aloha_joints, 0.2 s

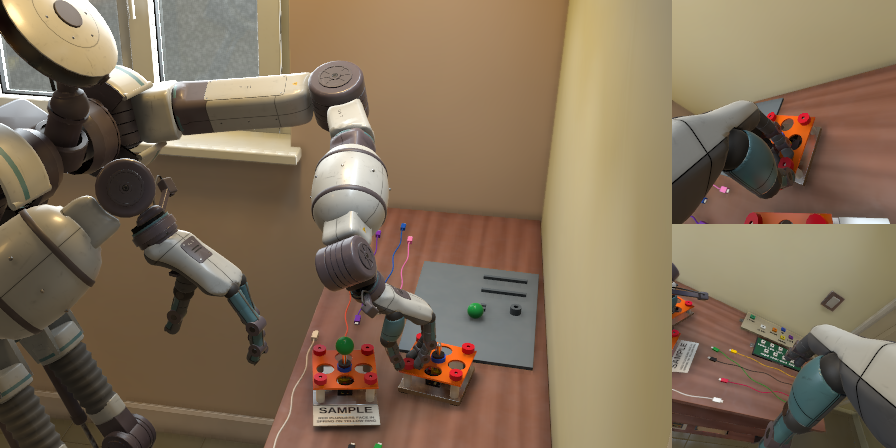R joints 83 65 -30 126 -113 98 -135, 618 -331 319, 0 0 -100, 100 0 0, 119, tips 21 -14 152, 30 130 154, 6 130 155. L joints 125 22 -116 96 65 -88 124, 787 62 72, 1 2 -100, -69 -73 -2, 12, tips 22 -43 153, 34 -76 154, 9 -74 154. Torso joints 465. Base. Camera 1216 -1279 1059, -35 82 -45, 92 40 1
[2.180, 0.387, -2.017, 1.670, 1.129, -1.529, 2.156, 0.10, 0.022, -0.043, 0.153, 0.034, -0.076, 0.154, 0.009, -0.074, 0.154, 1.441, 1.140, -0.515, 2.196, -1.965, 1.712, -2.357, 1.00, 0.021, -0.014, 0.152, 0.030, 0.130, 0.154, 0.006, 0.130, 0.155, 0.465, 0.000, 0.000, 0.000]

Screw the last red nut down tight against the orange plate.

[2.205, 0.445, -2.041, 1.740, 1.050, -1.388, 1.996, 0.00, 0.025, -0.073, 0.139, 0.031, -0.059, 0.148, 0.008, -0.059, 0.147, 1.443, 1.139, -0.515, 2.196, -1.965, 1.714, -2.357, 1.00, 0.021, -0.014, 0.152, 0.030, 0.130, 0.154, 0.006, 0.130, 0.155, 0.465, 0.000, 0.000, 0.000]
